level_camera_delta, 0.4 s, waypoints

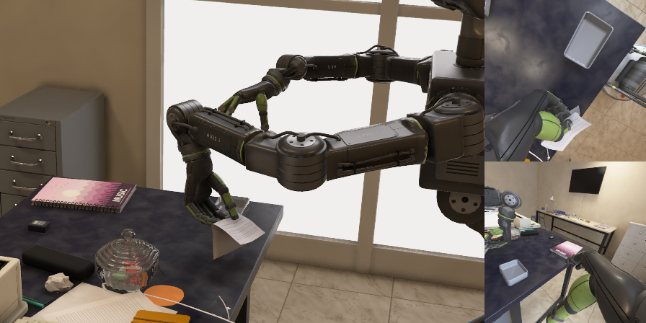R 30 618 1904, -12 83 -54, -94 -27 -19, 96, tips 15 -12 123, 21 106 124, 4 106 125, -13 107 122, -28 104 102. L 7 680 1511, 70 52 -49, 43 -86 -29, 0, tips 16 -43 122, 21 -58 125, 5 -57 125, -12 -53 122, -28 -55 110. Camera 756, 1 35 94, 100 -4 0

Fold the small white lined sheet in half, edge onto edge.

R500500500 L510497492480500472500t499503501i500501500m500502499r500501500l501501500
